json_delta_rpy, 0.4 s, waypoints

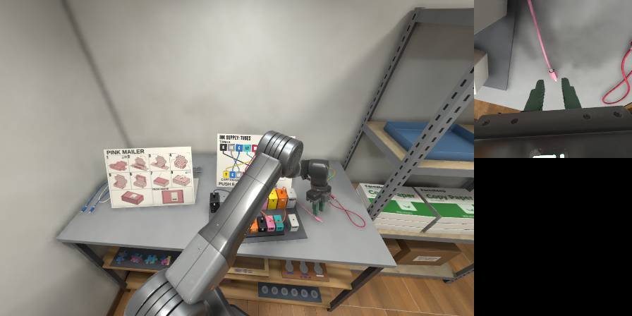R 80 -677 58, -30 4 -95, -12 -99 0, 28. Base. Head -38 39. Camera -102 -57 791, 62 -48 -62, -61 -79 0

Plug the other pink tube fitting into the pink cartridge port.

{"arm": {"position": {"x": -11.5, "y": 1.9, "z": -43.9}, "rotation": {"roll": -0.1, "pitch": 1.3, "yaw": 0.0}}, "base": {"forward": 0.0, "left": 0.1, "turn_left": 0.0}}
